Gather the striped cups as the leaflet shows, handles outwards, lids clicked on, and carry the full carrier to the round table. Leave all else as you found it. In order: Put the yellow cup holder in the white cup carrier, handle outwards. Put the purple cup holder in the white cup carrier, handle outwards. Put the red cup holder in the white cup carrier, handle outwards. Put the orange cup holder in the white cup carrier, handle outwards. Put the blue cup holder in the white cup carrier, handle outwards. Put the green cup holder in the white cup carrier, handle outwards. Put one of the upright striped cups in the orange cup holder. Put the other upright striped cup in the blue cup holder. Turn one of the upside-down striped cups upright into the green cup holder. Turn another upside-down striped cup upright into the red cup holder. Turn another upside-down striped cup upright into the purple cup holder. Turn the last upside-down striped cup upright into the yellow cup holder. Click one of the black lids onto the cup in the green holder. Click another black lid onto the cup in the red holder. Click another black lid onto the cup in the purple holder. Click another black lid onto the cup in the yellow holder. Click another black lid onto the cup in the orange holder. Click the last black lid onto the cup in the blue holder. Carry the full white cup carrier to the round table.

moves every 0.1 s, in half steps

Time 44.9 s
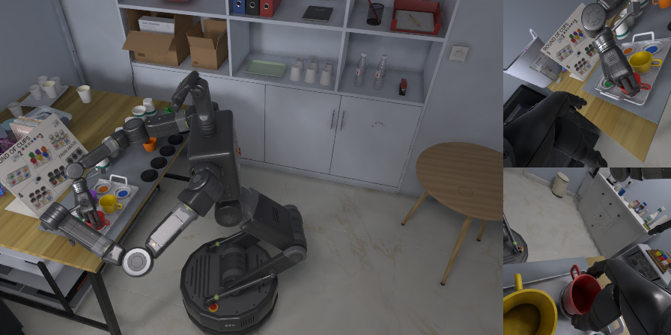C541 R337822535501600500544500410068t515505624i524588625m507589625r490543557l478542552e377762608 L331791490500600501568500427096t515512623i521394624m504394625r487393622l472396602e412772445

Rt500497500i500503500m500503500
Rt500492500i500508500m500508500r500499502l500499501
Rt500491500i500509500m500508500r500498506l501497503
Rr500499504l500498505
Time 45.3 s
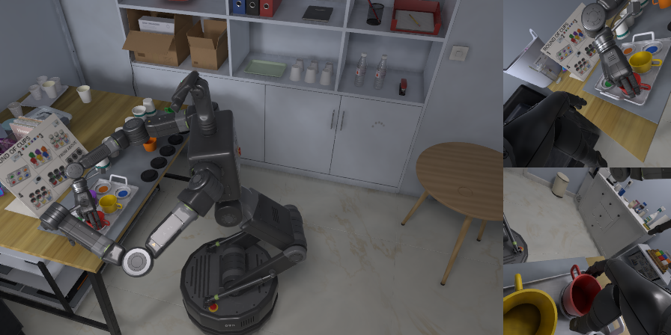C541 R337822535501600500544500410084t515497624i524596626m507596625r490542559l479540553e377761608 L331791490500600501568500427096t515512623i521394624m504394625r487393622l472396602e412772445

Rr500500504
Rr500500502l500500502
Rr500500502l501500502
R503488503r500500502
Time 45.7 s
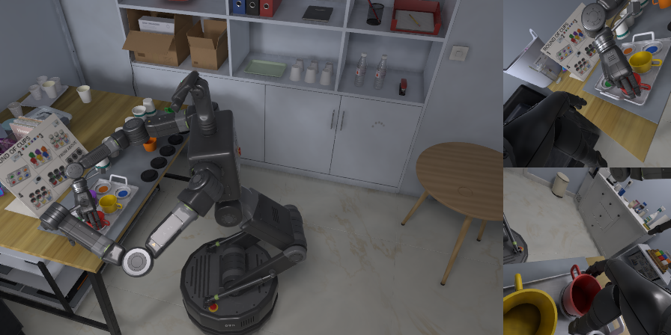C541 R337822535501600500544500410089t515494624i524599625m507598625r490541563l479539557e377761608 L331791490500600501568500427096t515512623i521394624m504394625r487393622l472396602e412772445

R503472503l500500502
R505454515l500500502
R510444534r500499501e493466547
R516448565e495468580
